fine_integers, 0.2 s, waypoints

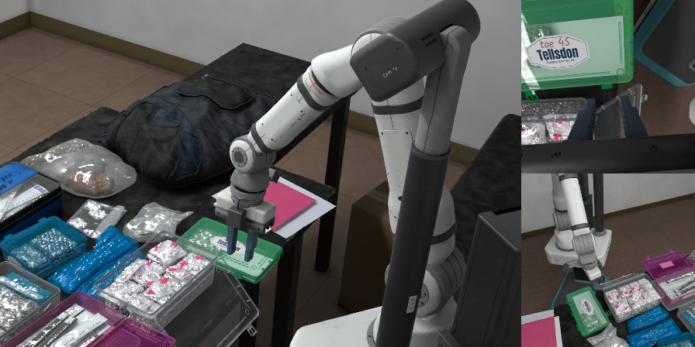R 366 221 841, -6 9 -99, -80 -60 -1, 30. Camera -838 752 1866, 76 -36 -54, -39 -92 6
36613,22057,84124,-27605,13705,1533,3013

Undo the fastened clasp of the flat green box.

36333,22599,80300,-27500,13653,1741,3013
